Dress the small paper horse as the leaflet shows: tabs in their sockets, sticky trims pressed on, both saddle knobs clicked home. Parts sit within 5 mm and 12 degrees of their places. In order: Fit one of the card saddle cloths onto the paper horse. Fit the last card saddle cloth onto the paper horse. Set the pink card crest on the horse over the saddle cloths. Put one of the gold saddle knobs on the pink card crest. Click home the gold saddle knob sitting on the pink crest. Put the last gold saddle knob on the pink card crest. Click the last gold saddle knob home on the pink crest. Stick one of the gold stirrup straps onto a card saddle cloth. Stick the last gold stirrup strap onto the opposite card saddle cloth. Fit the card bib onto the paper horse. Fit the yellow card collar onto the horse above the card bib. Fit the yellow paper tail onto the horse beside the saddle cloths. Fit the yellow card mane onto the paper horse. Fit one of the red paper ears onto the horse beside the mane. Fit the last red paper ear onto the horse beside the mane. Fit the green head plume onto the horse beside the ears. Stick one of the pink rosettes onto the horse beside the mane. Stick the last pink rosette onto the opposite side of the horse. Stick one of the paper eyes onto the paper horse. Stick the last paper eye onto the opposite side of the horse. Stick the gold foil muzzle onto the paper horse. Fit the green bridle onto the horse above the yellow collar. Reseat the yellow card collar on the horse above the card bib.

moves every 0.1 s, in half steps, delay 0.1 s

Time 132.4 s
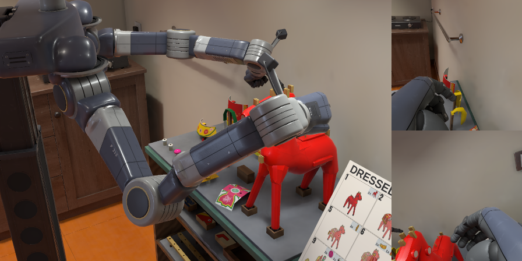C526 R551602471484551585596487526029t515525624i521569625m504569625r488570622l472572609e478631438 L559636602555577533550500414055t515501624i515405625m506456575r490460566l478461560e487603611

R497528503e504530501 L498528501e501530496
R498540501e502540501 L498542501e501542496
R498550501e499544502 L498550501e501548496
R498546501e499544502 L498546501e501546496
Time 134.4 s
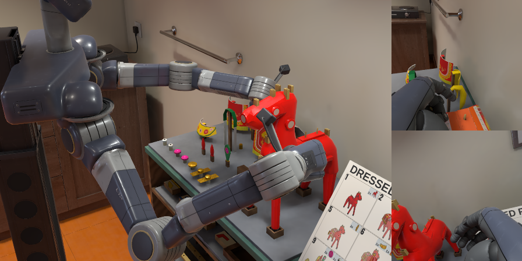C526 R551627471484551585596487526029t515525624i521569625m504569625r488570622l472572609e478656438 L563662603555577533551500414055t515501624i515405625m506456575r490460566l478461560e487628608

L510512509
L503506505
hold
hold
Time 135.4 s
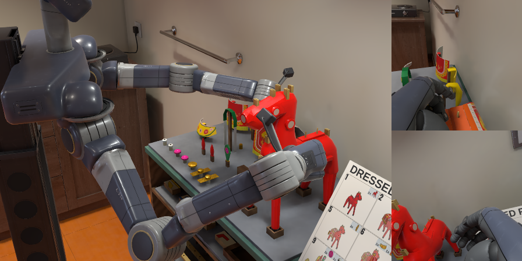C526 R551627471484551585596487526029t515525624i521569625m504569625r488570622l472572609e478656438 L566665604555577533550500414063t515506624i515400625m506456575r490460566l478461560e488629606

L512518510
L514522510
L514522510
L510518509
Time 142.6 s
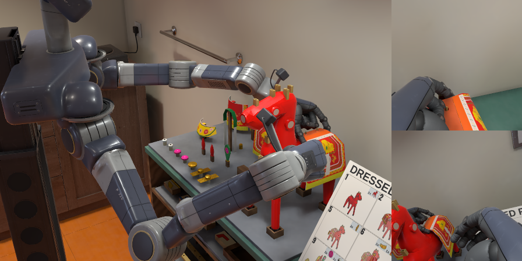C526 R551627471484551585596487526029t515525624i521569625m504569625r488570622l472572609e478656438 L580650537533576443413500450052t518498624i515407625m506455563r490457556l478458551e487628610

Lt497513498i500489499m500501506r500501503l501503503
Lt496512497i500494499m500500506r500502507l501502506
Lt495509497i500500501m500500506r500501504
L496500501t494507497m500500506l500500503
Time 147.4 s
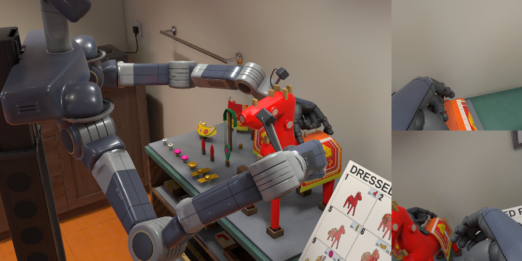C526 R551627471484551585596487526029t515525624i521569625m504569625r488570622l472572609e478656438 L579650537533575443414500450063t515504624i515397625m506456574r490460566l478461560e487627610

L485476523e496486520
L482468526t497500500
L485466525t502502501
L486472519t504504501
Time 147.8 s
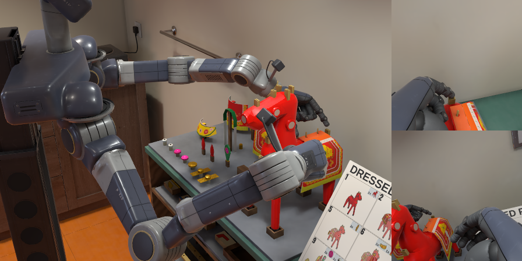C526 R551627471484551585596487526029t515525624i521569625m504569625r488570622l472572609e478656438 L577645542533575443414500449062t510504623i515397625m506456574r490460566l478461560e486625614

L491484510t504504500
hold
hold
hold
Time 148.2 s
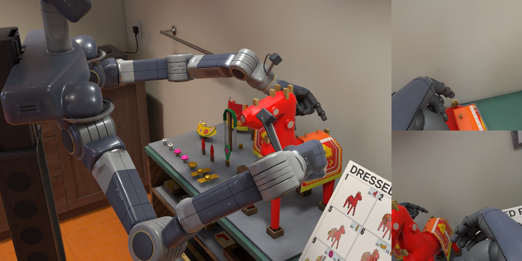C526 R551627471484551585596487526029t515525624i521569625m504569625r488570622l472572609e478656438 L576642543533576443414500450066t514508624i515397625m506456574r490460566l478461560e485624617

L497498503t501499501i500502501
L493500509501494498500t501496501i500505501
L489502516501488498500t501490502i500510502m500500499r500500499l501500499
L487506525498480499500t500495500i500505500m500500501r500499500l501500500
L484512533498474499500t499500500i499500500r500499500
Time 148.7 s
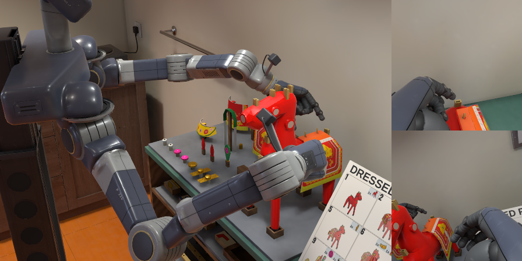C526 R551627471484551585596487526029t515525624i521569625m504569625r488570622l472572609e478656438 L575642544535575445415501447063t515506625i515401626m506456574r490460566l478461560e485624617

L481516538501468498500t500496500i500505500m500500499r500500499l500500499e498498506
L478516542501464498500t500500499i500500499m500501500r500501500l500500499
L479514544499462498500t500495500i500505500m500500499r500500499
L479516544498462499500t500490501i500509501m500500497r500500498l500500498
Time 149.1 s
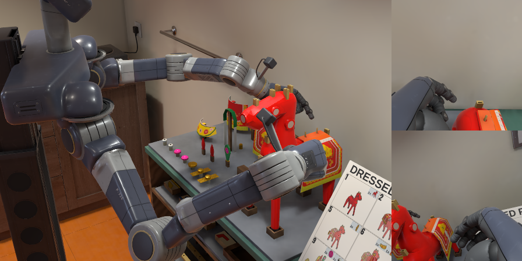C526 R551627471484551585596487526029t515525624i521569625m504569625r488570622l472572609e478656438 L572645553549574455431502428053t515500625i515408626m506456573r490460565l479461559e484625620

L479516544500462500500t500502500i500498500m500500501r500500501l500500501
L478516542501464498500e502504494
L480516542501464498500m500500502e502502494
L479516544500462500500e503506490
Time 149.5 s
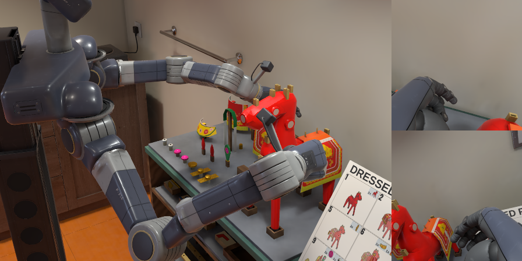C526 R551627471484551585596487526029t515525624i521569625m504569625r488570622l472572609e478656438 L569649563561573470454502411052t515499625i515408626m506457574r490460566l479461559e484627619

L479516544500462500500e504510487
L481516545501462498500e504510487
L482514543501462498500e504506487
L480514542498462499500e504506487
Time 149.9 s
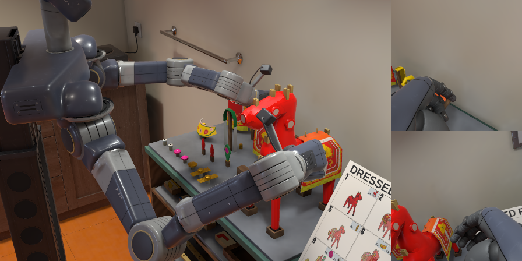C526 R551627471484551585596487526029t515525624i521569625m504569625r488570622l472572609e478656438 L565653574568573488481502402056t515502625i515405626m506456574r490460566l479461560e484628617

L482516543498462499500
L482516543501462498500
L482516543501462498500
L482516543501462498500
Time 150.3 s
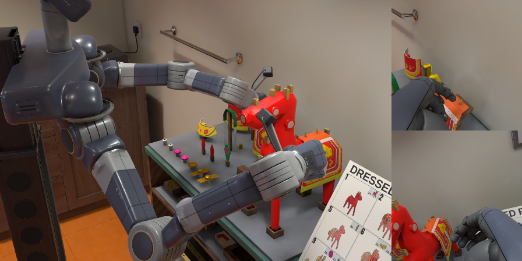C526 R551627471484551585596487526029t515525624i521569625m504569625r488570622l472572609e478656438 L561656583569572508510501401056t515502625i515405626m506456574r490460566l479461560e485630614

L484514543501464498500
L484516543498464499500e504502487
L489518540498466499500e506490487
L495518538501472498500e505488489
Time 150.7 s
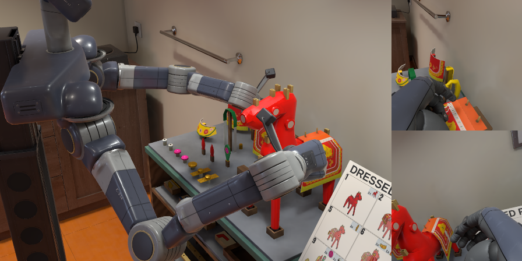C526 R551627471484551585596487526029t515525624i521569625m504569625r488570622l472572609e478656438 L558660593565571526537500407056t515502625i515405626m506456574r490460566l479461560e486632612

L504520528501484498500e502496492
L510520517500494500500
L506512510
hold
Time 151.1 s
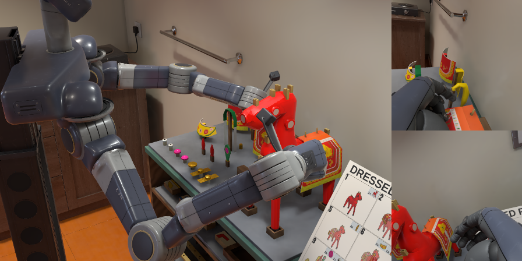C526 R551627471484551585596487526029t515525624i521569625m504569625r488570622l472572609e478656438 L559664600561571536550500413056t515502625i515405626m506456574r490460566l479461560e486631610

L498500501
hold
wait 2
Lt500504500i500495500
hold
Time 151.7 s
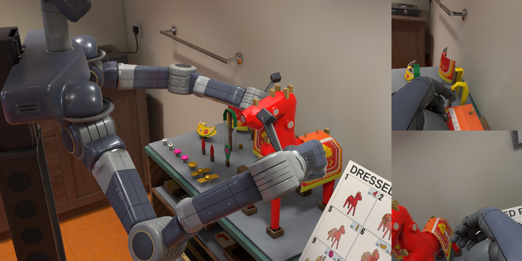C526 R551627471484551585596487526029t515525624i521569625m504569625r488570622l472572609e478656438 L559665600561571536550501413056t515502625i515405626m506456574r490460566l479461560e486632610

Li500497500
hold
L503502505
L510512509498498499500
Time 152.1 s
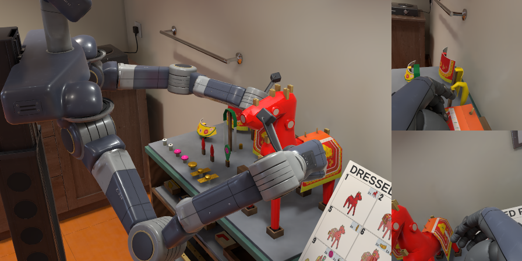C526 R551627471484551585596487526029t515525624i521569625m504569625r488570622l472572609e478656438 L559665600561571535550501413062t515506625i515401626m506456574r490460566l479461560e486632610

L514520510
L516520511
L514518510
L510516509
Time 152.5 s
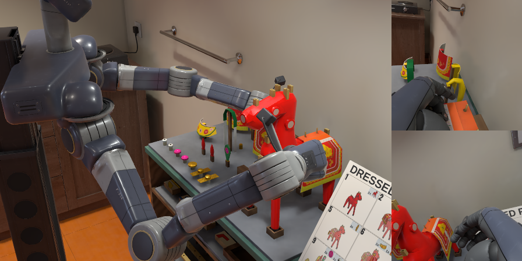C526 R551627471484551585596487526029t515525624i521569625m504569625r488570622l472572609e478656438 L563669602561571536551500414062t515506625i515401626m506456574r490460566l479461560e486633608

L506510508
hold
hold
hold
Lt500496500i500504500
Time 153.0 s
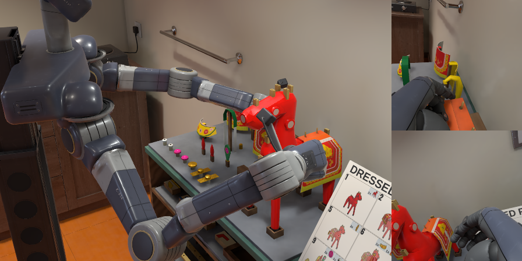C526 R551627471484551585596487526029t515525624i521569625m504569625r488570622l472572609e478656438 L565671603561571535550500414059t515504625i515403626m506456574r490460566l479461560e486634607

hold
Lt500496500i500504500
Lt500497500i500503500
Lt500496500i500504500
Lt500499500i500499500
Lt500497501i500503501r500500499l500500499
Lt500492501i500509501m500500497r500500497l500500497
Lt500487501i500514501l501500497
Lm500500497r500500497
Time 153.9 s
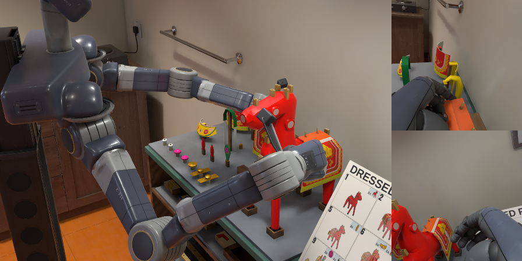C526 R551627471484551585596487526029t515525624i521569625m504569625r488570622l472572609e478656438 L565671603561571536551500414053t515500625i515407626m506456573r490460565l478461558e486634607

Lm500500497r500500497l501499497
Li501511501m500500497r500500497
Lm500500497r500500497
Lm500500497r500500497l500500498
hold
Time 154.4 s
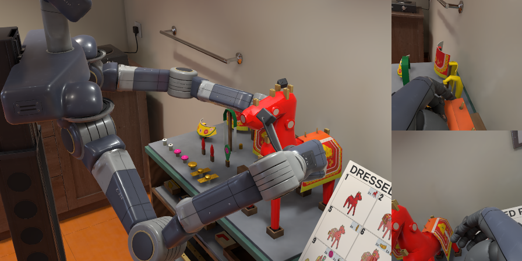C526 R551627471484551585596487526029t515525624i521569625m504569625r488570622l472572609e478656438 L565671603561571535550500414052t515499625i515408626m506456568r490460560l479460555e486634607

L498494501m500500497r500499497l500500498
L499486502
L501478504m500500497l500499498
L499470504
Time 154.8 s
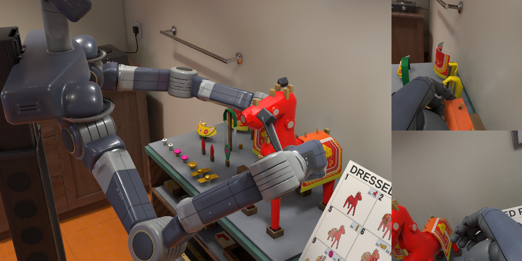C526 R551628471484551585596487526029t515525624i521569625m504569625r488570622l472572609e478656438 L565670603561571535551500414052t514499625i515407626m506456565r491459557l479460552e487633607

L496466501500502500500t502489501i500512501m500499498r499499499
L494460498500504500500
L490464491499512504500e499476516
L483476479500522508500r500498499l500499500
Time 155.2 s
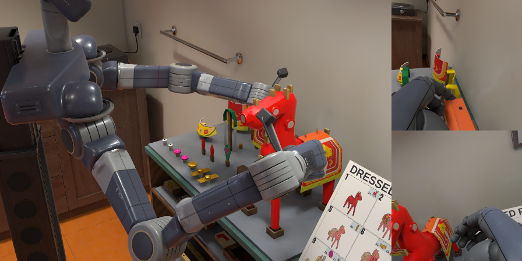C526 R551627471484551585596487526029t515525624i521569625m504569625r488570622l472572609e478656438 L565663603561571535549500413052t515499625i515408626m506455563r490459556l478459551e487630608

L482480470499530510500
L484478460498536508500
L490474456498538506500
L495474451498538506500
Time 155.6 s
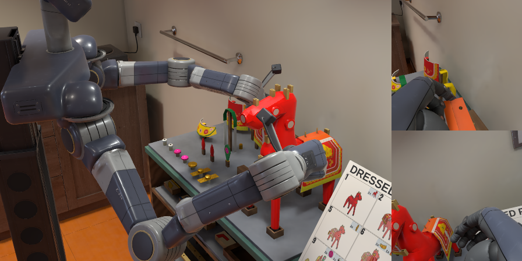C526 R551627471484551585596487526029t515525624i521569625m504569625r488570622l472572609e478656438 L562658596563575521529502404053t516499625i514408626m506455563r490457556l478458551e485627614

L500472450496536505500
L504472449497536503500e497482510
L508474450498538501500e497484510
L512478451498538499500e498486508
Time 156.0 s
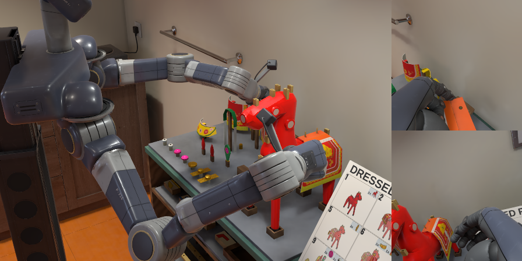C526 R551628471484551585596487526029t515525624i521569625m504569625r488570622l472572609e478656438 L563652582563578499498501400053t516499625i514408626m506455563r490457556l478458551e485624617

L515478454497538497500
L517480455497538497500
L517482455496538499500t499488500i501511500
L517482455497538497500
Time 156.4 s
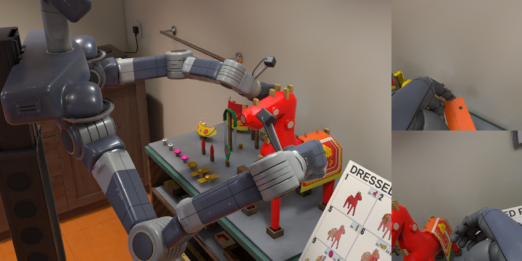C526 R551627471484551585596487526029t515525624i521569625m504569625r488570622l472572609e478656438 L566648571561577480469499405053t516499625i514408626m506455563r490457556l478458551e484622619

L517482455497538497500
L518484453497538497500e499498502
L519484455497538495500e499500502
L519486455495538495500e499502502
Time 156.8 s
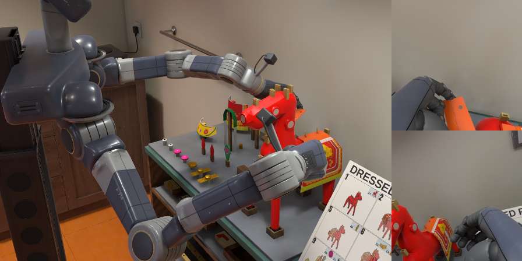C526 R551627471484551585596487526029t515525624i521569625m504569625r488570622l472572609e478656438 L571644559553575461443498418052t514499625i515409626m506455563r490457556l478458551e484622620

L517488455495538495500t502488501
L517490455497536495500
L514494456497534495500
L513496462497532495500
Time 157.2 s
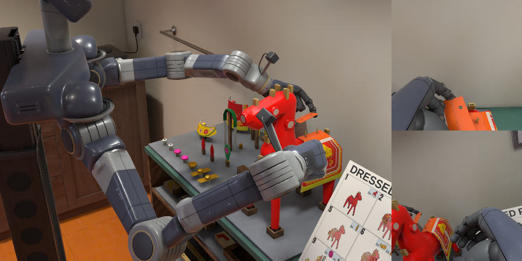C526 R551627471484551585596487526029t515525624i521569625m504569625r488570622l472572609e478656438 L575642548543573446422499437052t515499625i515409626m506455563r490457556l478458551e484623619

L508506473497524495500
L502518484497514497500
L499520496e501508498
L498510499
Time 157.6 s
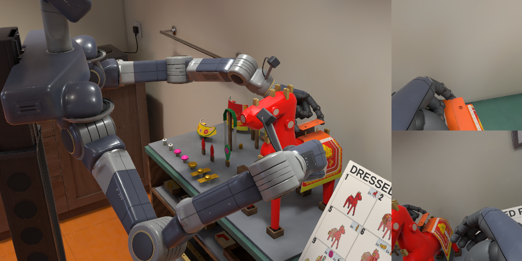C526 R551627471484551585596487526029t515525624i521569625m504569625r488570622l472572609e478656438 L576645542535571439414500450052t516499625i515409626m506455563r490457556l478458551e484626618

hold
R498498501
hold
hold
L499498504497502503500
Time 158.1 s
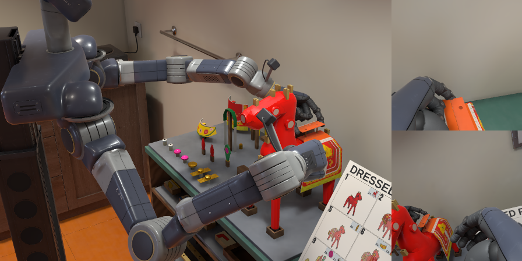C526 R551627471484551585596487526029t515525624i521569625m504569625r488570622l472572609e478656438 L576645542535571439414500450052t516499625i515409626m506455563r490457556l478458551e484626619

L499496502496504505500
hold
L498500501500500500500
L497506503t500488501
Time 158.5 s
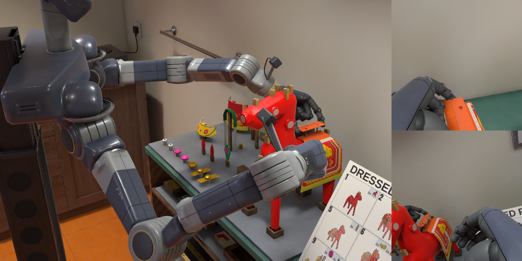C526 R551627471484551585596487526029t515525624i521569625m504569625r488570622l472572609e478656438 L577645542533571437413497451052t516499625i515409626m506455563r490457556l478458551e484626618

L496510501
L498510501
L498510501
L498508501
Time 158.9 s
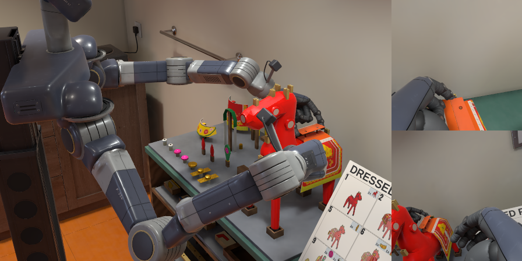C526 R551627471484551585596487526029t515525624i521569625m504569625r488570622l472572609e478656438 L577647542533571437413497451052t515499625i515409626m506455563r490457556l478458551e484627618

L498504501
hold
hold
hold
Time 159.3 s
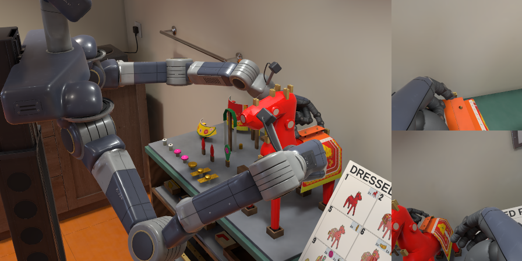C526 R551627471484551585596487526029t515525624i521569625m504569625r488570622l472572609e478656438 L577649542533571437413497451052t515499625i515409626m506455563r490457556l478458551e484628618

Lt500494501i500505501
Lt500499500i500500501
Lt500501500i500499500
Lt500503500i500498500
Lt500504500i500497500
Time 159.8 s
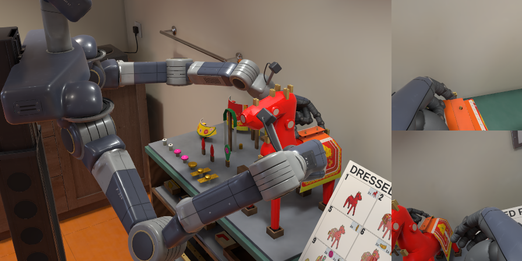C526 R551627471484551585596487526029t515525624i521569625m504569625r488570622l472572609e478656438 L577649542533571437413497451055t515501625i515407626m506455563r490457556l478458551e484628618

Lt500506500i500493500m500501503r500501502l500501501
Lm500501507r500503503l500500503
L497500503i500494499m500501509r500501505l500501503
Lt499502499i500494498r500501503l501502506
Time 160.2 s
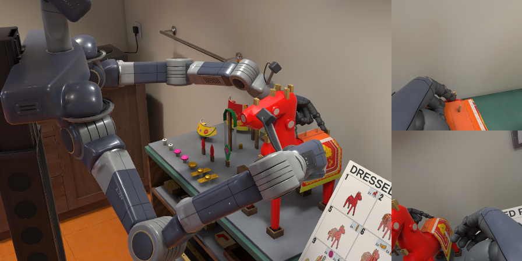C526 R551627471484551585596487526029t515525624i521569625m504569625r488570622l472572609e478656438 L576648542533571437413497451062t516506625i515403626m506456567r490459558l478459553e484628618

Li500494498m500500505r500499505
L496496505t498503499i500493498r500501505l500500503
L493488510m500500502r500501505l500500502
L488478520i500492497
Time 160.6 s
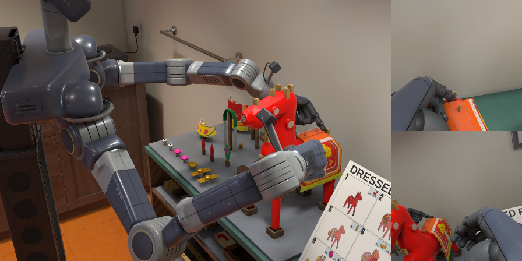C526 R551627471484551585596487526029t515525624i521569625m504569625r488570622l472572609e478656438 L576648543533571437413497451062t516506625i515402626m506457573r490459564l478460558e484628619

L484470527i500492497
L484470527i500497499
L483472522t501500500i499500500l501500501e492482521
L489480518t501499500i500501500e494488515
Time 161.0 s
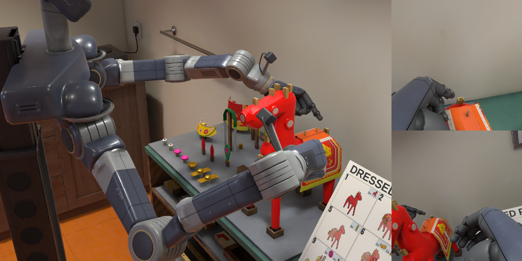C526 R551627471484551585596487526029t515525624i521569625m504569625r488570622l472572609e478656438 L574642548533571437413497451067t514509624i515398625m506457574r490460566l478461559e482627623

L493490509e499494504
Le500500500
hold
hold
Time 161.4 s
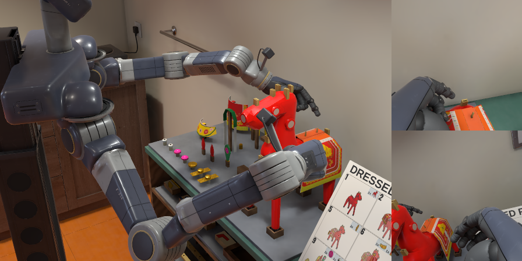C526 R551627471484551585596487526029t515525624i521569625m504569625r488570622l472572609e478656438 L573641549533571437413497451065t515507624i515399625m506457574r490460566l479461560e481625625

hold
hold
L492504506500506500500t500498501i500503501
L484510512500512500500t500493502i500508502m500500499r500500499l500500499
R497498503 L473516521500518500500t500496500i500504500m500500501r499500500l500501500
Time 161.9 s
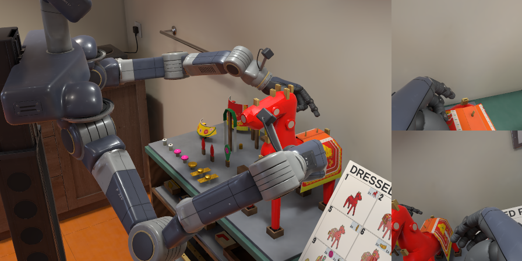C526 R551627471484551585596487526029t515525624i521569625m504569625r488570622l472572609e478656438 L572642550531571437412497453064t515507624i515400625m506457574r490460566l479461560e481625626

L465522528502526501500t500497501i500504501m500499500r500500499
L458528532502532501500t500494501i500506501m500500498r500499498l500500498
L455534533502536501500t500500499i500499499m500500501r501500500l500499500
L454540529500536500500t500499500i500501500m500501500
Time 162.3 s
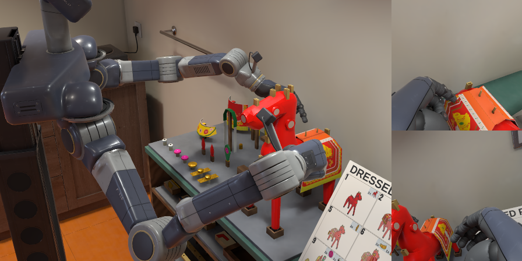C526 R551627471484551585596487526029t515525624i521569625m504569625r488570622l472572609e478656438 L564647556517572433404497472054t515500626i515408627m506456573r490460565l479461558e475631634

L454540522500536500500t500497500i500504500m500500498r500500499l500500499e466540526
L458544517500538500500t500502499i500497499m500500501r499500501l500501501e472536517
L459548511500538500500t500499500i500502500m500500501r499500500l500501500
L463552506501538498500t500495500i500505500m500500499r500500499l500500499
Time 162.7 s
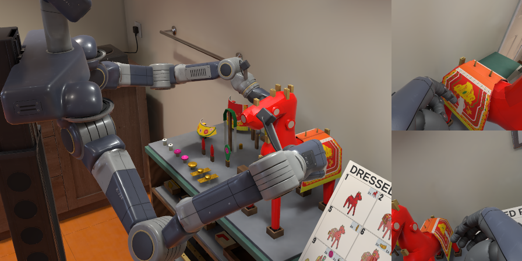C526 R551627471484551585596487526029t515525624i521569625m504569625r488570622l472572609e478656438 L554657560498572430400497500053t515500625i515408626m506457573r490460565l478461559e467640641

L465552500501538498500t500502499i500497499m500500501r500500501l501500500
L463554498500536500500i500495499m500500501r500500501
L464556496501536498500
L464558494501538498500t500503500l500500501
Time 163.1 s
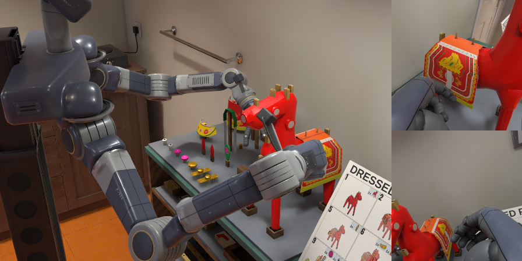C526 R551627471484551585596487526029t515525624i521569625m504569625r488570622l472572609e478656438 L547667560482572433403498524054t515500625i515406625m506457574r490460566l479461559e464649639

L464560494499538498500e504522478
L464562496498536499500
L464564496498536499500
L466560495497532497500
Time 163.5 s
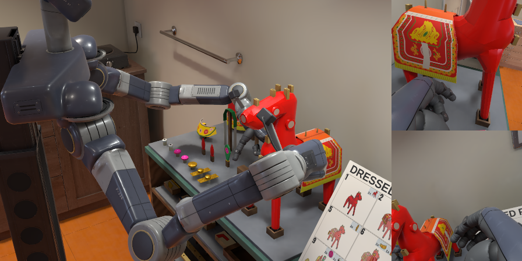C526 R551627471484551585596487526029t515525624i521569625m504569625r488570622l472572609e478656438 L538683559462571441415499553058t515503625i515404625m506457575r490460566l479461560e464655635

L469554493497524497500
L474542490498514499500
L480528488
L490512493
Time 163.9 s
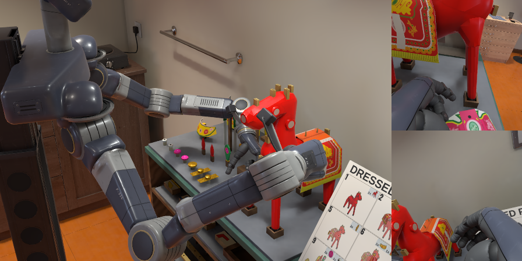C526 R551627471484551585596487526029t515525624i521569625m504569625r488570622l472572609e478656438 L532693557454570446424501566058t515503625i515404625m506457575r490460566l479461560e464661630

hold
hold
L493508496
L487518488
